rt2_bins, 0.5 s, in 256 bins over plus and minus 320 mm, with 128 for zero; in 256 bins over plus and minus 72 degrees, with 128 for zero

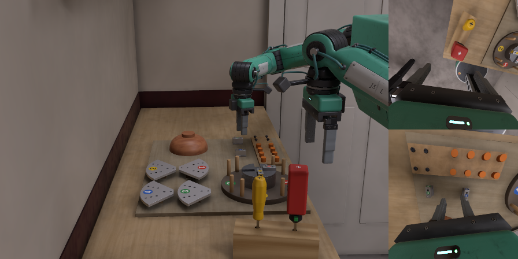R 486 -239 95, 1 1 -100, -19 98 1, 36. L 430 417 277, 0 0 -100, 0 -100 0, 110. Base. Camera 743 1322 635, -5 -95 -32, -100 6 -2

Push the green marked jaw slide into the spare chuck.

0 128 99 118 128 128 105 172 128 128 128 128 128 128 0 128 128 128
